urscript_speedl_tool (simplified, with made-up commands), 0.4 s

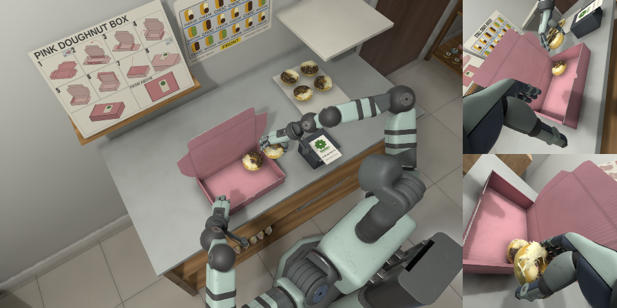R 92 1069 633, -10 99 1, -99 -10 9, 76, tips 11 -3 104, 18 89 104, 3 82 105, -10 81 102. L -85 1024 365, 1 98 18, -8 18 -98, 79, tips 13 7 104, 18 -84 106, 3 -85 106, -11 -86 102. Base. Camera 1987, -6 86 50, 100 7 0

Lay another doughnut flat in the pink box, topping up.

right: speedl(in_tool([0.114, 0.191, 0.045, 0.02, 0.03, -0.29]), a=5)
right: rq_move(20)
right: set_thumb([0.000, 0.000, 0.000])
right: set_index([0.000, 0.000, 0.000])
right: set_middle([0.000, 0.000, 0.000])
right: set_ring([0.000, 0.000, 0.000])
left: speedl(in_tool([-0.001, 0.000, 0.000, 0.00, 0.00, 0.00]), a=5)
left: rq_move(8)
left: set_thumb([0.000, 0.000, 0.000])
left: set_index([0.000, 0.000, 0.000])
left: set_middle([0.000, 0.000, 0.000])
left: set_ring([0.000, 0.000, 0.000])
set_base([0.000, 0.000, 0.000])
